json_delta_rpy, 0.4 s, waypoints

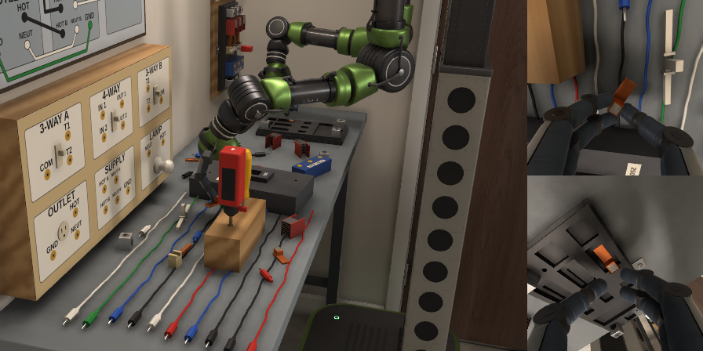R 364 -238 914, -36 -9 -93, -42 -87 25, 14, tips 0 -18 146, 12 15 147, -12 12 146. L 375 429 899, -4 0 -100, 100 -8 -4, 3, tips 0 14 145, 12 -10 146, -12 -4 146. Base. Camera -34 1703 1492, 22 -90 -38, -97 -25 4

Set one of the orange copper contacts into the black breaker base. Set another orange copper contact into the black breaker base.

{"right": {"position": {"x": -0.4, "y": -0.6, "z": 6.1}, "rotation": {"roll": 0.0, "pitch": 0.2, "yaw": 0.0}, "grip": 0.14, "thumb": {"thumb_x": 0.0, "thumb_y": -2.3, "thumb_z": -0.7}, "index": {"index_x": 0.0, "index_y": 4.4, "index_z": 0.0}, "middle": {"middle_x": 0.0, "middle_y": 7.0, "middle_z": 0.7}}, "left": {"position": {"x": -0.2, "y": -2.0, "z": 3.3}, "rotation": {"roll": 0.0, "pitch": 0.0, "yaw": -0.2}, "grip": 0.00, "thumb": {"thumb_x": 0.0, "thumb_y": -6.4, "thumb_z": -2.5}, "index": {"index_x": 0.0, "index_y": 10.2, "index_z": -4.2}, "middle": {"middle_x": 0.0, "middle_y": 1.1, "middle_z": -0.4}}, "base": {"forward": -0.1, "left": -0.1, "turn_left": 0.0}}
